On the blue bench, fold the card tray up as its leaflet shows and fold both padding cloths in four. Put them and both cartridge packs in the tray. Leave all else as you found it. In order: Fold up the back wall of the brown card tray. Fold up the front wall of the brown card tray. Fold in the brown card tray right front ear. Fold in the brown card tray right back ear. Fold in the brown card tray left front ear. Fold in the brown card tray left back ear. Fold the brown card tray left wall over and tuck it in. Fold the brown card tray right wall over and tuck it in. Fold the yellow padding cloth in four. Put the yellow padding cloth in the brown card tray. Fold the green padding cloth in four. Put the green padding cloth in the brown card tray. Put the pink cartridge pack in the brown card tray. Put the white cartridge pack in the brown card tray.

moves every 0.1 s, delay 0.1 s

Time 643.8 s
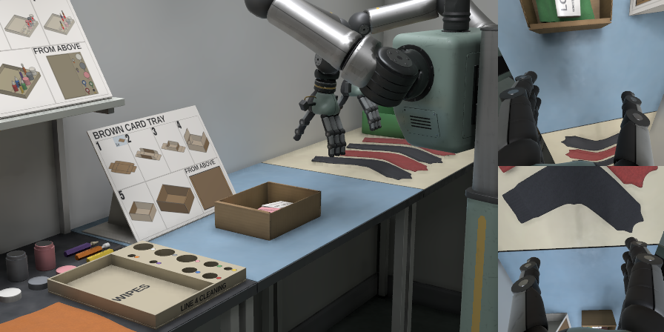C515 R582625854499600500582500443126t500424645i523574647m500574646r477574647e653532847 L546623776488599508432486572126t500575645i523426647m500426647r477426647e510522720

done
